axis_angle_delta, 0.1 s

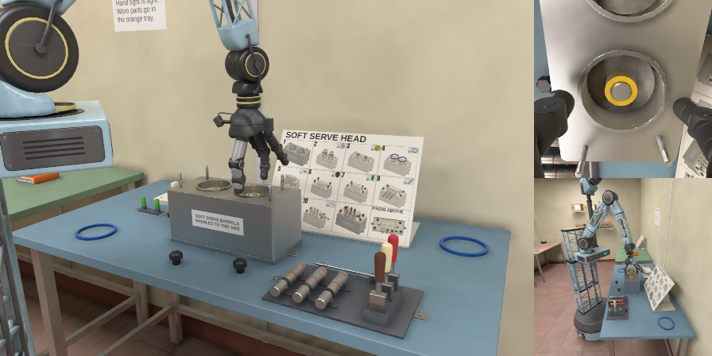R 513 179 194, 2 2 -100, 79 61 3, 95, tips 0 -59 182, 30 125 157, 0 59 183, -30 125 157. Base. Camera 147 -847 486, 36 90 -26, 93 -38 -3

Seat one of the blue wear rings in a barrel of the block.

position: 0.0 0.0 0.0; gripper: 15.2; thumb: 0.0 -3.1 -0.5; index: 0.0 0.0 0.0; middle: 0.0 3.1 -0.5; ring: 0.0 0.0 0.0
